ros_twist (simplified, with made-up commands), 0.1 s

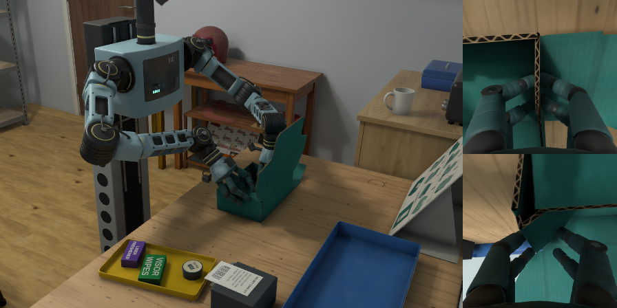R 533 -151 76, 73 5 -68, -1 100 7, 30, tips 19 -16 135, 19 30 132, -19 28 131, -19 -16 134. L 512 75 16, 1 0 -100, 6 100 0, 0, tips 20 5 129, 19 -10 125, -19 -6 124, -19 8 124. Base. Camera 1129 -1275 798, -45 79 -42, 86 51 3

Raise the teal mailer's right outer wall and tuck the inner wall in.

right_twist: {linear: {x: 0.001, y: -0.022, z: 0.005}, angular: {x: 0.49, y: 0.06, z: 0.00}}
right_gripper: {position: 0.015}
right_thumb: {thumb_x: 0.000, thumb_y: 0.000, thumb_z: 0.000}
right_index: {index_x: 0.000, index_y: 0.000, index_z: 0.000}
right_middle: {middle_x: 0.000, middle_y: 0.000, middle_z: 0.000}
right_ring: {ring_x: 0.000, ring_y: 0.000, ring_z: 0.000}
left_twist: {linear: {x: -0.002, y: 0.001, z: 0.007}, angular: {x: 0.00, y: 0.00, z: 0.00}}
left_gripper: {position: 0.000}
left_thumb: {thumb_x: 0.000, thumb_y: 0.000, thumb_z: 0.000}
left_index: {index_x: 0.000, index_y: 0.000, index_z: 0.000}
left_middle: {middle_x: 0.000, middle_y: 0.000, middle_z: 0.000}
left_ring: {ring_x: 0.000, ring_y: 0.000, ring_z: 0.000}
cmd_vel: {linear: {x: 0.000, y: 0.000}, angular: {z: 0.00}}
